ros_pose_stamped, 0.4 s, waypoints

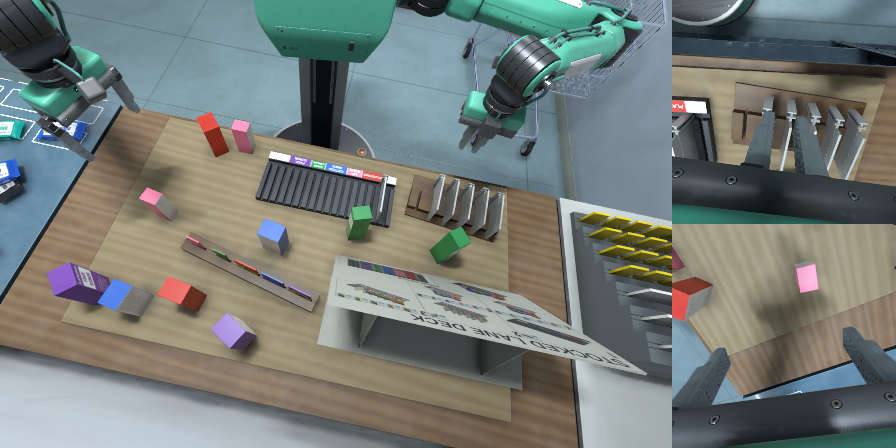R 515 -364 253, -1 0 -100, 92 -38 -1, 110. L 421 348 165, 0 0 -100, 29 96 0, 19. Base. Camera 876 19 728, -39 5 -92, -3 100 7
right_pose: {position: {x: 0.5148, y: -0.3643, z: 0.2533}, orientation: {x: -0.831, y: -0.556, z: 0.002, w: 0.002}}
right_gripper: {position: 0.1100}
left_pose: {position: {x: 0.4206, y: 0.3476, z: 0.1648}, orientation: {x: 0.144, y: 0.990, z: 0.001, w: 0.001}}
left_gripper: {position: 0.0192}
base: {forward: 0.0000, left: 0.0000, turn_left: 0.000}

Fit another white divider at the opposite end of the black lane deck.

right_pose: {position: {x: 0.5148, y: -0.3646, z: 0.2532}, orientation: {x: -0.831, y: -0.556, z: 0.002, w: 0.002}}
left_pose: {position: {x: 0.4879, y: 0.3063, z: 0.1066}, orientation: {x: 0.144, y: 0.990, z: 0.001, w: 0.001}}
